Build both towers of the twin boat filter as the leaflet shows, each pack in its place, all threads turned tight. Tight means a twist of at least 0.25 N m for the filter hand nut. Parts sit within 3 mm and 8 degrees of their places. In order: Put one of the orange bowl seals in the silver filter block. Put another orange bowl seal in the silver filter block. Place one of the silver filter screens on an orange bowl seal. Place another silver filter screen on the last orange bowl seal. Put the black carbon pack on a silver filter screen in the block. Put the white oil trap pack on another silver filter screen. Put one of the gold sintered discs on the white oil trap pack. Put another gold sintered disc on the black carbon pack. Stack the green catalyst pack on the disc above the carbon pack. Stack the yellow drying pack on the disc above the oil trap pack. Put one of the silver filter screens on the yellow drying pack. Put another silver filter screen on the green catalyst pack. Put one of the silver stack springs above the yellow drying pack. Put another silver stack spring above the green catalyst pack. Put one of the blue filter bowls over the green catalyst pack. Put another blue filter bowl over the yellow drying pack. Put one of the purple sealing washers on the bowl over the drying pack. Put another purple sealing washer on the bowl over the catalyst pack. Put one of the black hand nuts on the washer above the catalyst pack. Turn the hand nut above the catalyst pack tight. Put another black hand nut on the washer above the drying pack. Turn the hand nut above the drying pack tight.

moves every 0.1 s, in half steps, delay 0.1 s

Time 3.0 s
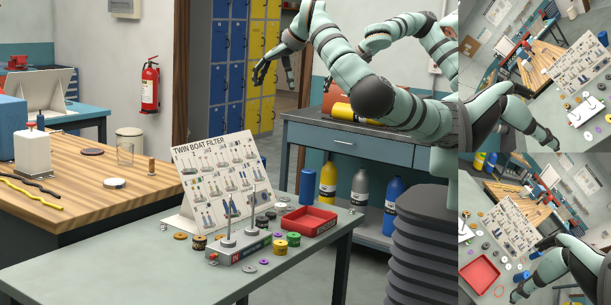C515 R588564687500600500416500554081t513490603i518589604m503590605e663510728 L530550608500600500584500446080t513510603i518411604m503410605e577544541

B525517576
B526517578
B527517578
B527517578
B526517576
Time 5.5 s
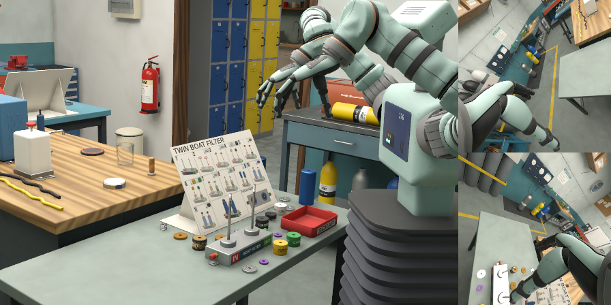C515 R535564614500600500400500492081t513490603i518589604m503590605e568510690 L538550517500600500600500508080t513510603i518411604m503410605e617544490

E349543
E353541
E368537
E393530
E425521
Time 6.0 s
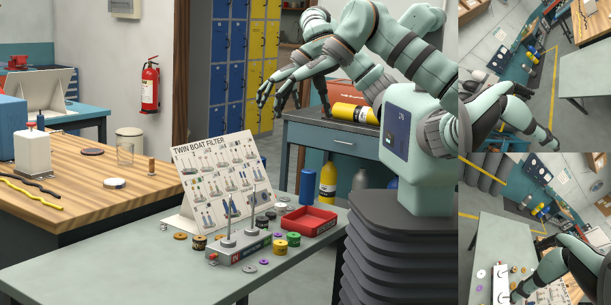C515 R535564614500600500400500492081t513490603i518589604m503590605e567510690 L538550517500600500600500508080t513510603i518411604m503410605e617544490

hold
hold
hold
hold
hold
hold
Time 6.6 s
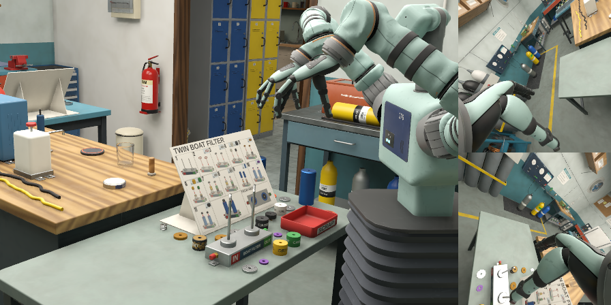C515 R535564614500600500400500492081t513490603i518589604m503590605e567510690 L538550517500600500600500508080t513510603i518411604m503410605e617544490

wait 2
Ri499500500m500489500
Ri497500500m500467492
Ri496500500m501453473
Ri496500500m502461461
Rm502481467
hold
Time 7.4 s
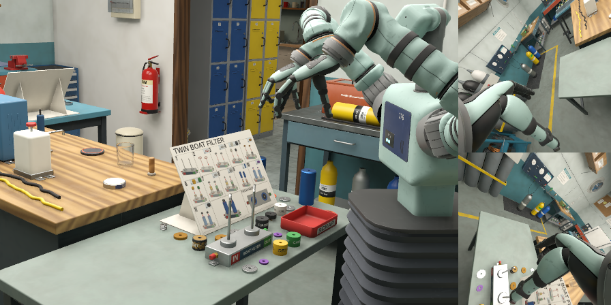C515 R535564614500600500400500492063t513490603i514589604m504542580e567510690 L538550517500600500600500508080t513510603i518411604m503410605e617544490

Rm500499494
hold
R503498503
R506502500497500497500
R511508497495498491500
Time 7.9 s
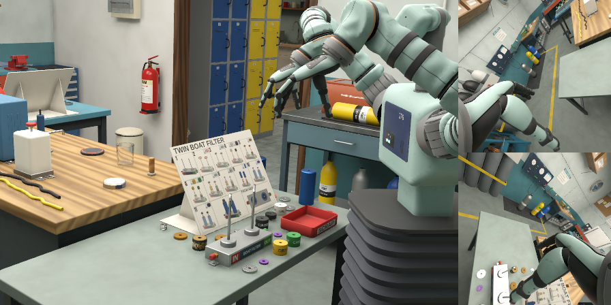C515 R536564614500600500400500492061t513489603i513589604m505536563e567510690 L538550517500600500600500508080t513510603i518411604m503410605e617544490

R518516496490496484500e490514507
R526524492485494476500e487518512
R536526485479494467500e481526515
R543528481475494460500e477534519
R551524478468494453500e475542524
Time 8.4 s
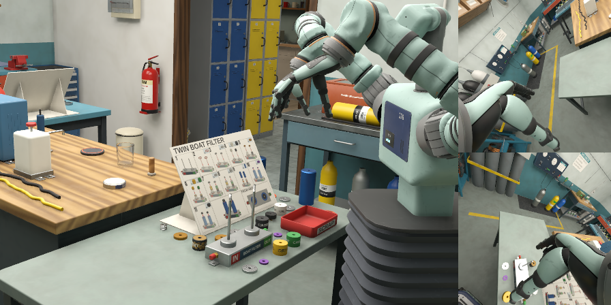C515 R543570610522597487403520486061t513489603i513589604m505536563e564515693 L538550517500600500600500508080t513510603i518411604m503410605e617544490

R559516474460498447500e475548532
R561504472454500441500e475554535
R560488470449504435500e477562539
R552470470443512430500e479568542
R534450475441520424500e483574549
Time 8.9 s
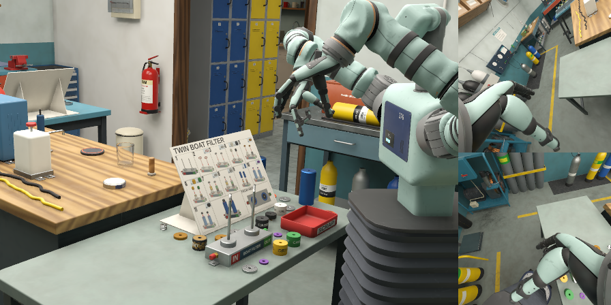C515 R560571601566560454425559470061t513489603i513589604m505536563e558527701 L538550517500600500600500508080t513510603i518411604m503410605e617544490

R514434483438528418500e489576549
R485424495437536414500e495582552
R452422510437546411500e502586554
R417432529441556407500e510586557
R389456552448564403500e519588557
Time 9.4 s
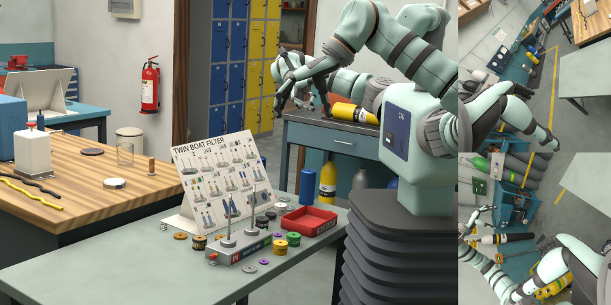C515 R555550597555470422467578447061t513489603i513589604m505536563e556547715 L538550517500600500600500508080t513510603i518411604m503410605e618544490

R367488572455568402500e526588556
R357528593464572399500
R362572613472574396500e544574555
R381614628481574394500e551568553
R415650634492572391500e556560549
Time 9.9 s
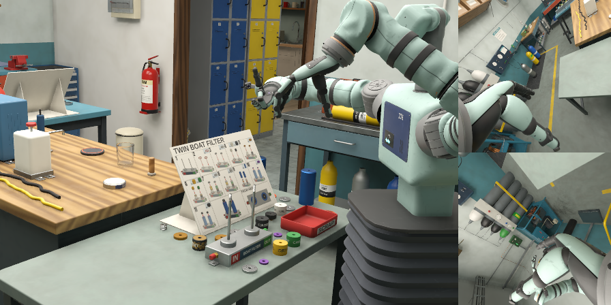C515 R515556621452440436500573431061t513489603i513589604m505536563e565567730 L537550517500600500600500508080t513510603i518411604m503410605e617544490

R456672636502566393500e559552544
R500686633509558391500e560544539
R544686627513550393500e563528539
R584674619519542396500e562520535
R617656615525534399500e563514531
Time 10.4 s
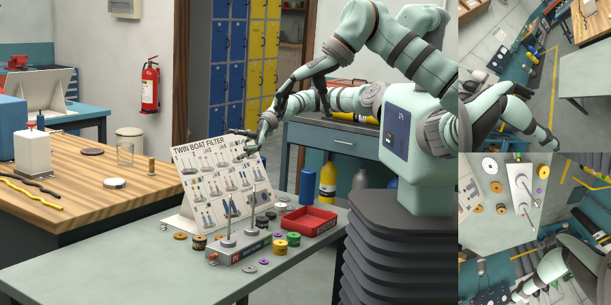C515 R511607658405523479531562428061t513489603i513589604m505536563e582579743 L538550517500600500600500508080t513510603i518411604m503410605e617544490

R641632612529526403500e560502528
R658604609533516407500e557490525
R665574608537508412500e552482522
R661544606537500417500e548476518
R649520601535494424500e542474515
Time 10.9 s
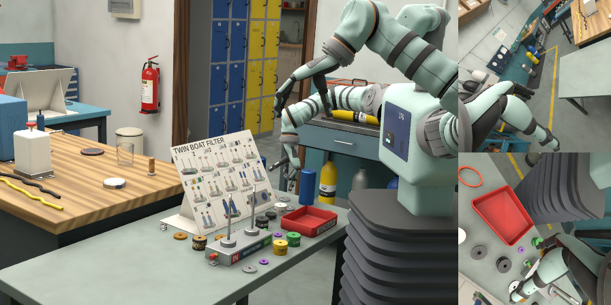C515 R553638689454588511565542436061t513489603i513589604m505536563e600578751 L538549517500600500600500508080t513510603i518411604m503410605e617544490

R633500592532490433500e534468512
R613486580527488441500e528468509
R596478568521486449500e518468505
R578476558518486458500e517472503
R561476546513488465500e508478500
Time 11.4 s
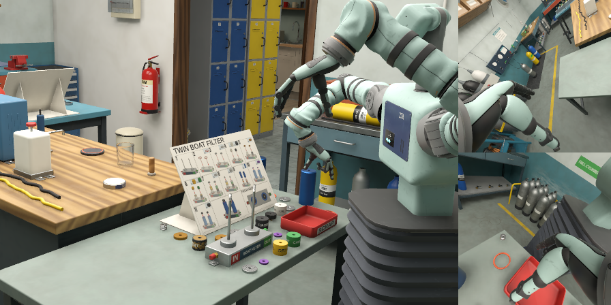C515 R585637712502595532587514453061t513489603i513589604m505536563e610568755 L538550517500600500600500508080t513510603i518411604m503410605e617544490

R547476535509490472500e510482502
R535482525506494480500e504488499
R521488516504496487500e503494500
R510492507
hold
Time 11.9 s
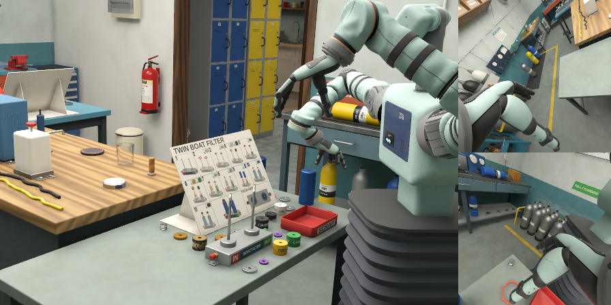C515 R595633720517591538591500459061t513489603i513589604m505536563e612564755 L538550517500600500600500508080t513510603i518411604m503410605e617544490

hold
hold
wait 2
R504496501
hold
hold
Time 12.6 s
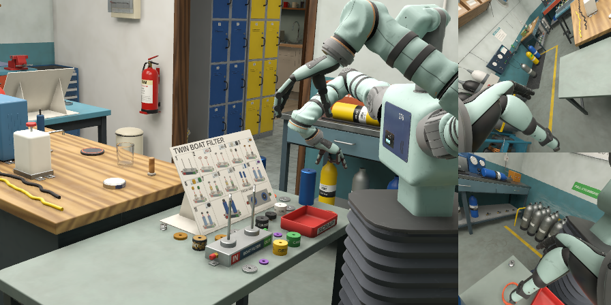C515 R595633720517591538591500459061t513489603i513589604m505536563e612563755 L538550517500600500600500508080t513510603i518411604m503410605e617545490

R503500500i500498501
R503520500t500506501i500491499
R503542500t500509500i500491499
R503564500t500509498i500493496
R501580499t500506496i500496495
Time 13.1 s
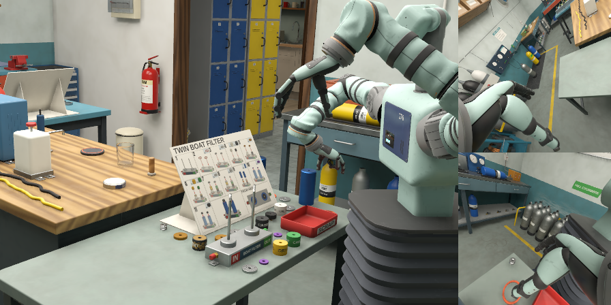C515 R595640720517591538591500459049t513497604i513579603m505536563e612569755 L538550517500600500600500508080t513510603i518411604m503410605e617545490

R501588499t500506497i500497500
R503588500501498501500t500511501i500490500m500500498
R503586500t500501497i500500498m500500499e513584479
R501580499t500504500i500495499m500500499e516578476
R503562497t501510499i501491499m500500498
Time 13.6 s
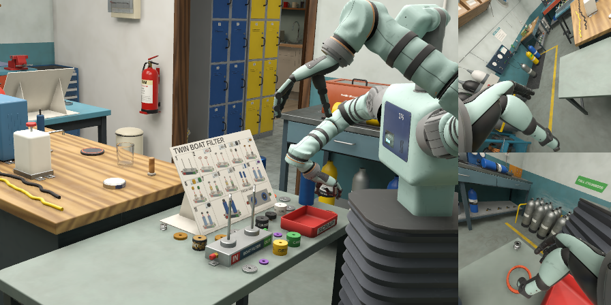C515 R595664720518590539591499459036t513506601i513573600m505537562e614592752 L537549517500600500600500508080t513510603i518411604m503410605e617545490

R504542499t500498499i500502499m500500501
R503520500t500494497i500507498
Rt499492498
Ri500504500
hold
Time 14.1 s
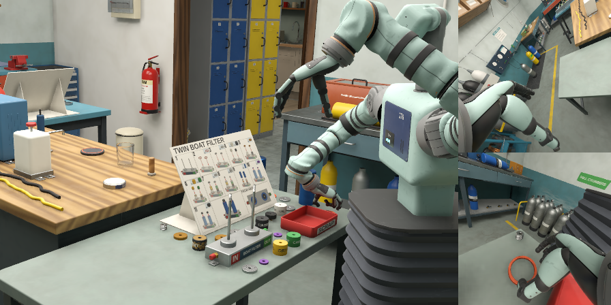C515 R596673720517590539592500460040t513504599i513575599m505536562e616601749 L537550517500600500600500508080t513510603i518411604m503410605e617544490

R501500501
R503512509
R504526513
R505526511
R505518509
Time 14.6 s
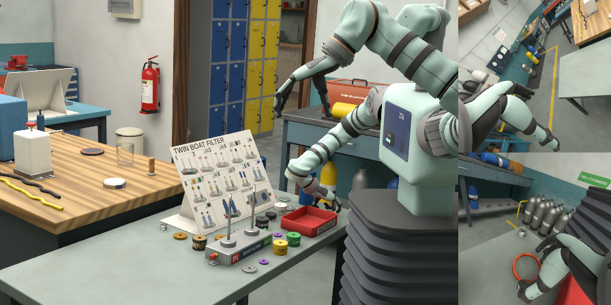C515 R596677722517590539591500460041t512503599i513576599m505536562e617603748 L538550517500600500600500508080t513510603i518411604m503410605e617544490

R503508506
hold
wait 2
Rt500499499
R503500500t500502497i500497497
R503502500t500504494i500495494
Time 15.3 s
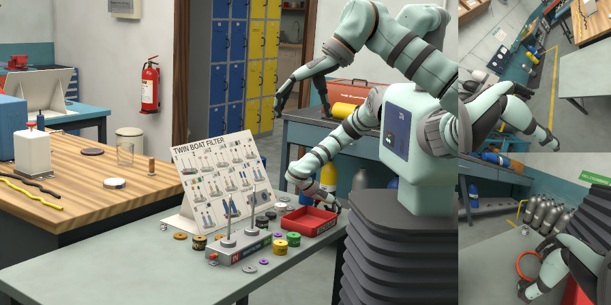C515 R596679722517591539592500460041t513503598i513576599m505536562e618605747 L538550517500600500600500508080t513510603i518411604m503410605e617544490

R501504501t500505494
Rt500504495i500496495
R501500499t500502498i500499500
R501500499t500505500i500496501m500500499
Rm500500498
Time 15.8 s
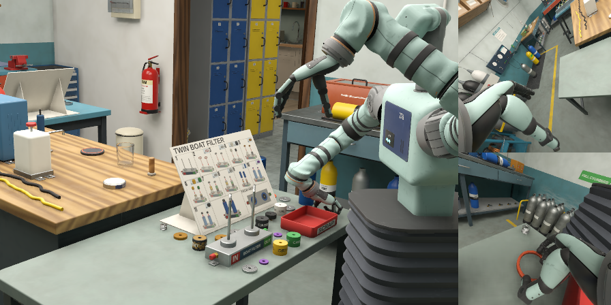C515 R596680722517591539592500460033t513508591i513571592m505536562e618605747 L538550517500600500600500508080t513510603i518411604m503410605e617544490

Rt499505499i500495499m500500497
Ri500496499m500500497
R501498501
R503494500i500494499m500500498
R503490500t500505499i501492499m500500498
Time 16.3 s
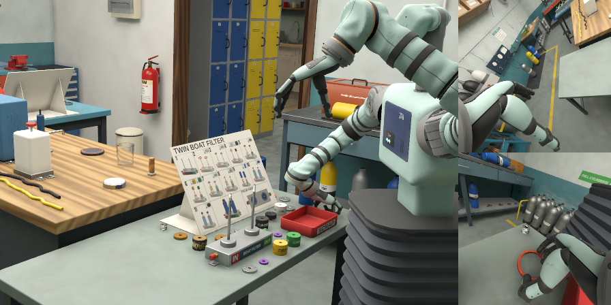C515 R596679722517591539592500460032t513510592i513572593m505537559e618605747 L538550517500600500600500508080t513510603i518411604m503410605e617544490

R503484500
R499470496500502500500t499506499i501490499m500500498
R496456487500504500500e491476511
R493452479500510500500t500507498i501489498m500500498
R489452471500516500500
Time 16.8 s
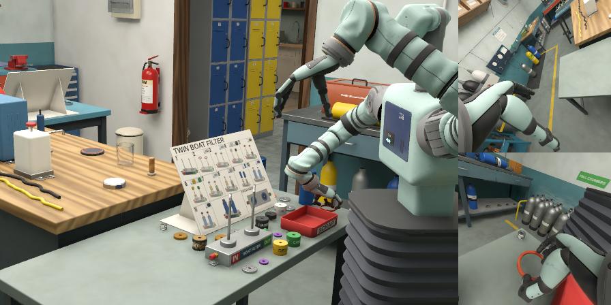C515 R595672720518591539591501458032t513510592i513572594m505537556e617601749 L538550517500600500600500508080t513510603i518411604m503410605e617544490

R485454467499518499500t500508499i501488498m500501498
R487456466499518499500
R487456463500518500500
R487456463500518500500
R487458463499520499500
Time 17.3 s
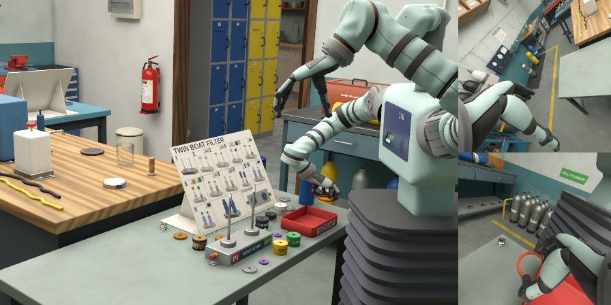C515 R591660711523590535582501443033t513509592i512571594m505538554e611595750 L537550517500600500600500508080t513510603i518411604m503410605e617544490

R485458464499518499500
R484458463500518500500
R485460462500518500500
R485462462499518499500e483498497
R482462461499518499500e483504494
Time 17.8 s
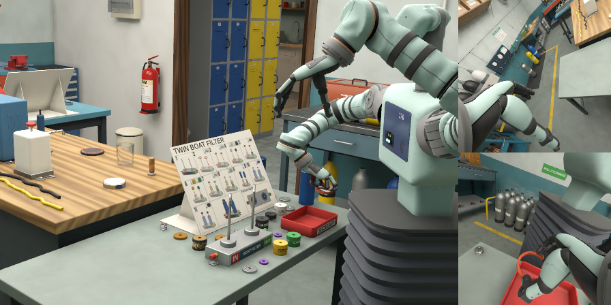C515 R587649700529590531571501430033t513509592i512570594m505538554e605591750 L538550517500600500600500508080t513510603i518411604m503410605e617544490

R481462460499518501500e479500493
R478464460499518501500
R478466460499518499500
R477468459500518500500
R475470460500518500500
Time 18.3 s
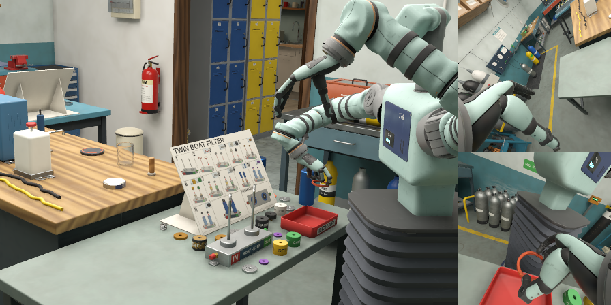C515 R581640689534590525559500419033t513509592i512570594m505538554e598590748 L538550517500600500600500508080t513510603i518411604m503410605e617544490

R474472461500518500500
R473472460499518501500
R471474458497518500500
R470476457497518500500
R468478458499518501500
